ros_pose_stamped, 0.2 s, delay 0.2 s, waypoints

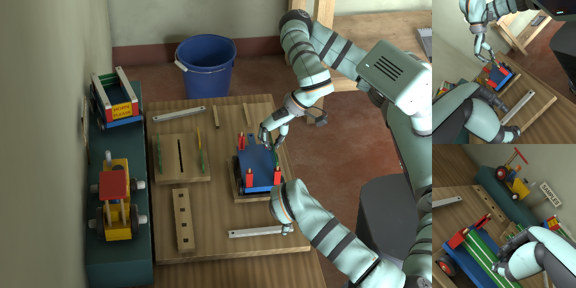R 482 -70 133, 2 -2 -100, 100 9 1, 0, tips 14 32 104, 18 45 105, 4 44 105. L 498 218 157, 0 0 -100, -7 100 0, 15, tips 13 -20 104, 13 -59 105, 5 -37 62. Base. Camera 714 1273 1339, -5 -75 -66, -100 7 0
right_pose: {position: {x: 0.4816, y: -0.0700, z: 0.1327}, orientation: {x: 0.673, y: 0.740, z: -0.003, w: 0.014}}
right_gripper: {position: 0.0000}
right_thumb: {thumb_x: 0.0137, thumb_y: 0.0321, thumb_z: 0.1040}
right_index: {index_x: 0.0182, index_y: 0.0445, index_z: 0.1047}
right_middle: {middle_x: 0.0040, middle_y: 0.0441, middle_z: 0.1052}
left_pose: {position: {x: 0.4984, y: 0.2180, z: 0.1575}, orientation: {x: -0.035, y: 0.999, z: -0.002, w: 0.001}}
left_gripper: {position: 0.0153}
left_thumb: {thumb_x: 0.0131, thumb_y: -0.0198, thumb_z: 0.1044}
left_index: {index_x: 0.0130, index_y: -0.0589, index_z: 0.1054}
left_middle: {middle_x: 0.0054, middle_y: -0.0367, middle_z: 0.0620}
base: {forward: 0.0000, left: 0.0000, turn_left: 0.000}

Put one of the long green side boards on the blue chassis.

right_pose: {position: {x: 0.4814, y: -0.0700, z: 0.1119}, orientation: {x: 0.677, y: 0.736, z: 0.001, w: 0.013}}
right_thumb: {thumb_x: 0.0138, thumb_y: 0.0332, thumb_z: 0.1035}
right_index: {index_x: 0.0180, index_y: 0.0439, index_z: 0.1040}
right_middle: {middle_x: 0.0040, middle_y: 0.0442, middle_z: 0.1047}
left_pose: {position: {x: 0.4986, y: 0.2175, z: 0.1573}, orientation: {x: -0.034, y: 0.999, z: 0.001, w: 0.002}}
left_gripper: {position: 0.0162}
left_thumb: {thumb_x: 0.0133, thumb_y: -0.0199, thumb_z: 0.1044}
left_index: {index_x: 0.0121, index_y: -0.0586, index_z: 0.1054}
left_middle: {middle_x: 0.0054, middle_y: -0.0366, middle_z: 0.0619}
base: {forward: 0.0001, left: -0.0001, turn_left: 0.000}
